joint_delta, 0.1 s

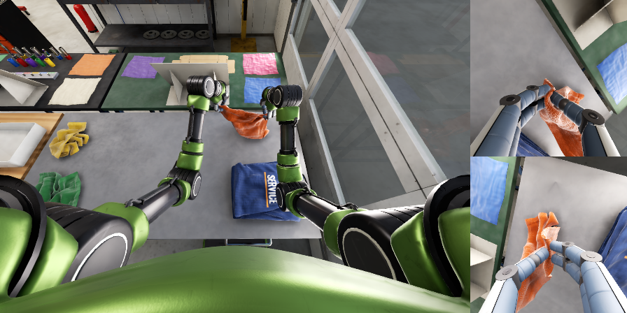R joints -6 20 109 11 -79 162, 647 -147 1036, 22 -1 -97, -89 -41 -20, 1, tips 0 -8 146, 12 10 146, -12 10 146. L joints -11 28 98 18 -76 149, 689 70 1037, 25 -1 -97, 71 -68 19, 0, tips 0 9 145, 12 -6 147, -12 -6 147. Torso joints 648. Base. Head 0 62. Camera 99 0 1634, 47 0 -88, 0 -100 0

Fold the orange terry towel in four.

R494544513497467505499t500528484i500480491m500479490 L504509568448463584500t500476486i500520490m500520490 B500500500 E501500
